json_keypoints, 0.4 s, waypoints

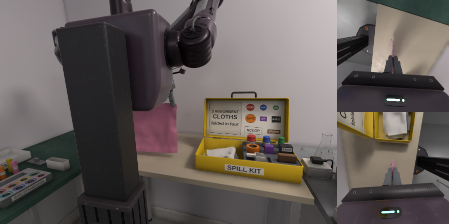R 347 -75 289, 1 -20 -98, -100 -7 0, 3. L 332 161 290, 0 0 -100, 100 6 0, 3. Base. Camera -511 -298 450, 94 27 -22, 27 -96 -5
{"right": {"points": [346.3, -51.0, 407.0, 358.8, -74.6, 289.5, 336.2, -76.1, 289.5]}, "left": {"points": [331.0, 160.8, 410.1, 343.0, 161.6, 290.2, 320.1, 160.1, 290.1]}, "base": [0.0, 0.0, 0.000]}

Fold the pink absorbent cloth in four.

{"right": {"points": [349.1, -51.2, 402.6, 360.4, -74.9, 285.0, 340.4, -76.3, 285.1]}, "left": {"points": [334.0, 160.4, 404.5, 344.5, 161.2, 284.6, 324.5, 160.0, 284.5]}, "base": [-0.4, 0.7, 0.000]}
